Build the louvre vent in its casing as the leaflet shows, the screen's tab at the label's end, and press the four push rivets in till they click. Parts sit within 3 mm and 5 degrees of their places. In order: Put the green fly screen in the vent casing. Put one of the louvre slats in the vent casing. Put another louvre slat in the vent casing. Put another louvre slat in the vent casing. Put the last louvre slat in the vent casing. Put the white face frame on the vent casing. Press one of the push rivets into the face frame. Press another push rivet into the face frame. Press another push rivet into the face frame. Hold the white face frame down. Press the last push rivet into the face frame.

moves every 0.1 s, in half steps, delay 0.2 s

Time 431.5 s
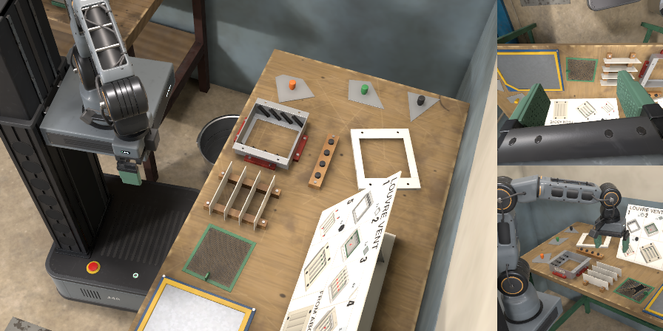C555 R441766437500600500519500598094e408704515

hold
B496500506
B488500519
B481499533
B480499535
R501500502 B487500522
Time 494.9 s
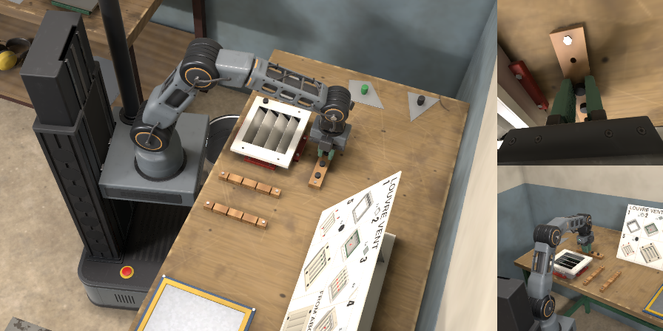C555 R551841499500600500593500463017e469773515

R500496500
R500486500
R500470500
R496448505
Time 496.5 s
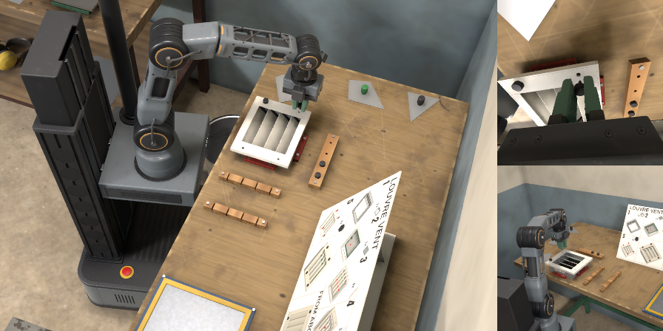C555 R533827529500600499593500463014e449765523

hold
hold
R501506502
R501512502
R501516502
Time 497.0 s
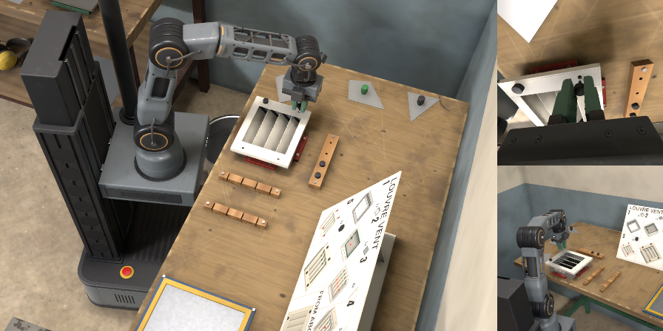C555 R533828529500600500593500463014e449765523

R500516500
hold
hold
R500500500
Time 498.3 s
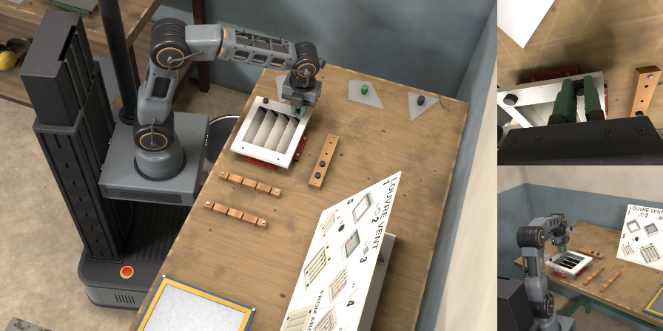C555 R533833530501600500593499463014e450765524

R501498502
R501494502
hold
R500494500
hold
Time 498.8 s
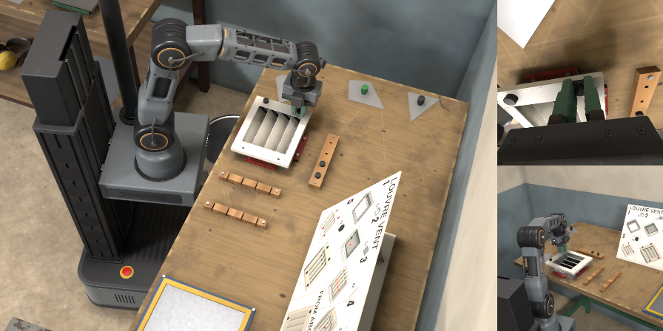C555 R533833530500600499593500463014e450766524

hold
hold
R500498500
R500500500500500500510
R500500500500500500508
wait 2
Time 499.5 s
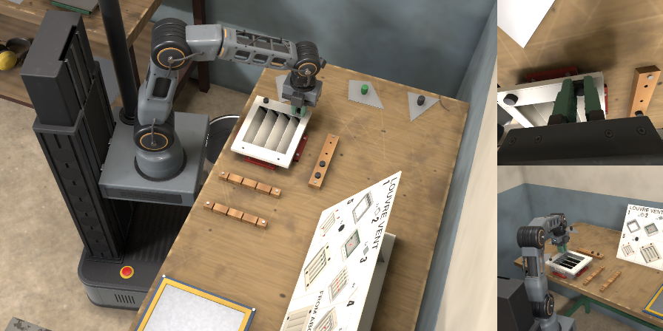C555 R533833530500600500593500463014e450765524

R500498500
R500486500
R502474496
R508472478
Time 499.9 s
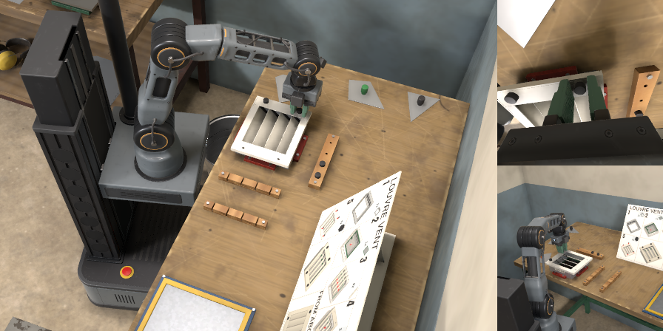C555 R533832530500600500593500463022e450765524

R516480455500500500510
R527490424
R535500402
R541506393
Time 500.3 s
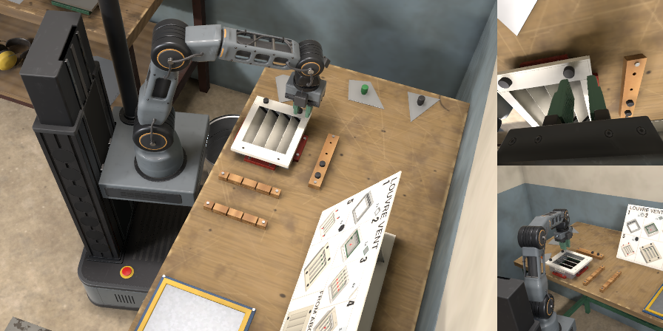C555 R535827523500600500593500464022e451766523

R541510390
R536520396
R531532410
R521536443
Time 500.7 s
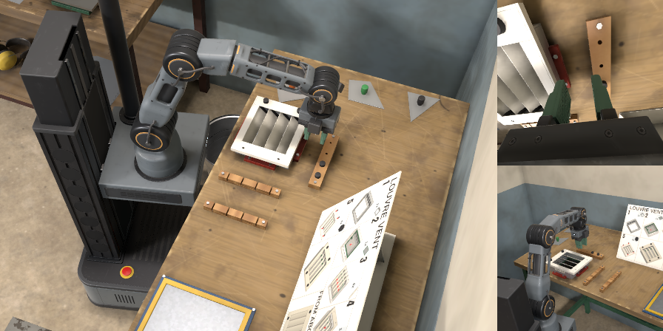C555 R543829501500600500593500463032e459768517

R512534473
R502520493
hold
hold
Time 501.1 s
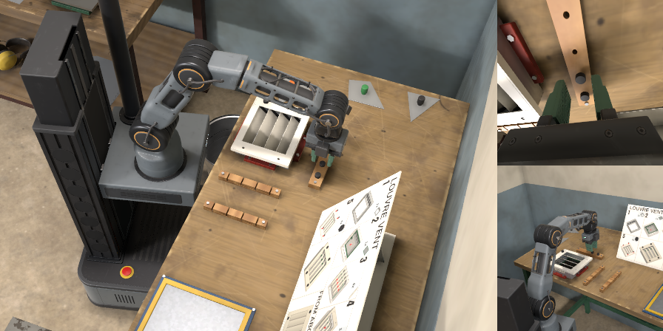C555 R547836490500600500593500463032e466772512

R501500502
R501502502
R500510500
R500520500
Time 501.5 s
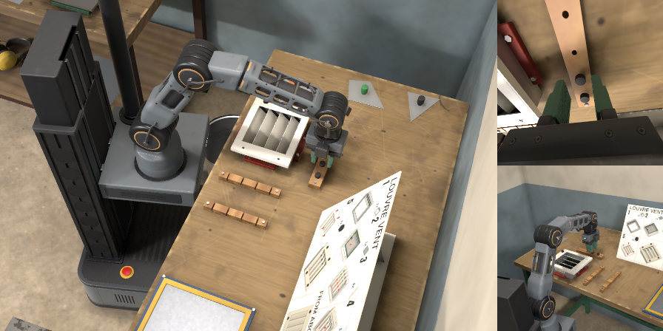C555 R547836490500600499593500463032e466772512

R502524499
R502520499500500500468
R500512500
hold
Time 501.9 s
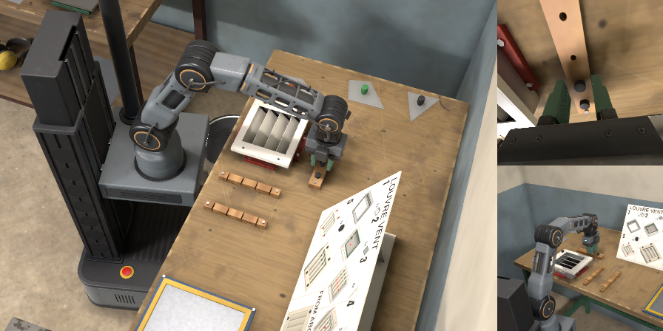C555 R547840490500600499593500463032e467772512

hold
R500500500
hold
hold
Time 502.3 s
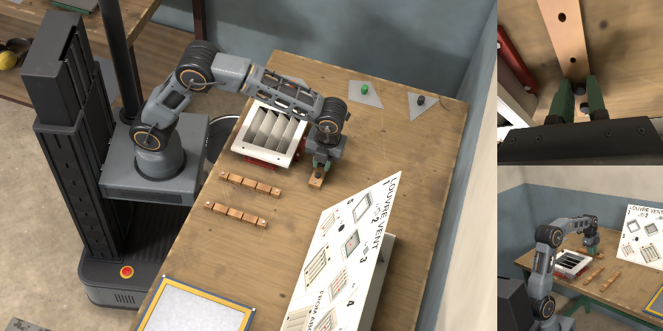C555 R547841490500600499593500463016e467772512

hold
R500498500
R500484500
R498466501
R491444502
R477432503
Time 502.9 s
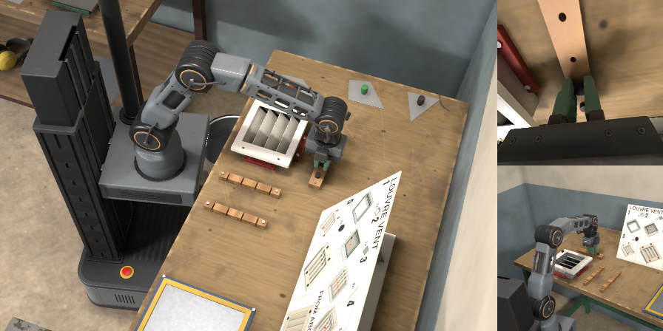C555 R547840490500600499593500463014e467772512

R445446507
R416468512
R394484517
R382492518
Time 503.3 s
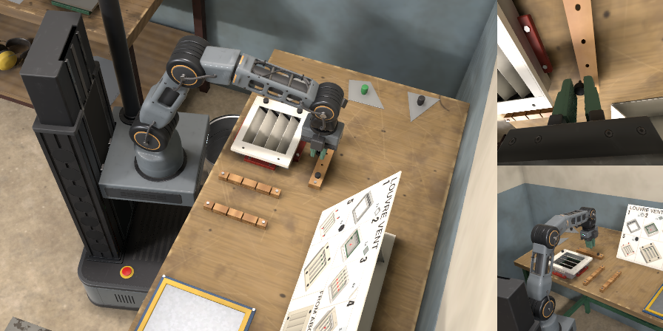C555 R541828491500600499593499464014e460769514

R379496518
R379498518
R384500517
R393502515
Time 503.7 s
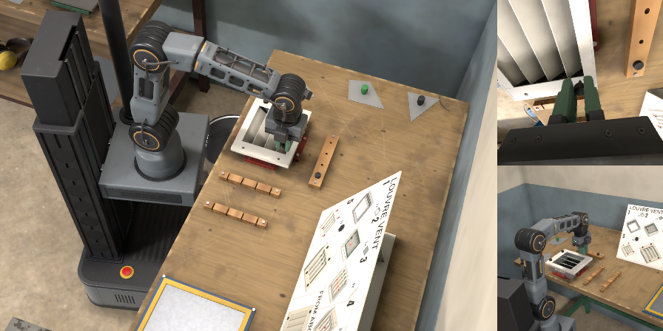C555 R518825495501600499593499464014e437763520

R420506511
R451512508
R478512504
R493508501
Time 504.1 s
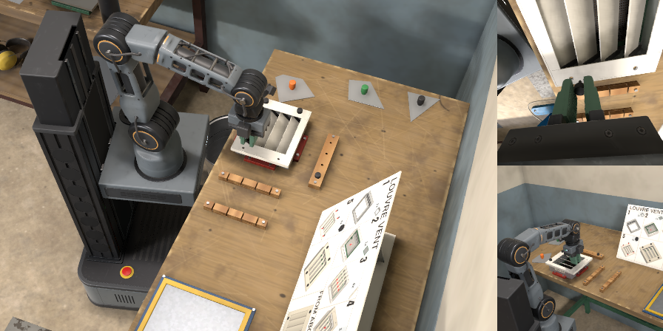C555 R496826498501600499593499464014e417765528

R499504498
hold
hold
R503504498
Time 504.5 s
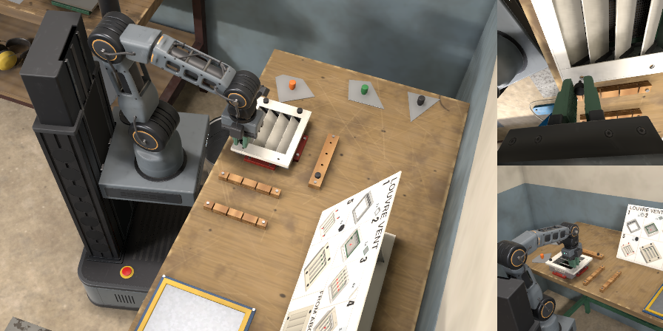C555 R494828498500600499593500463014e415765529

R505508496
R503508498
R502508499
R500510500
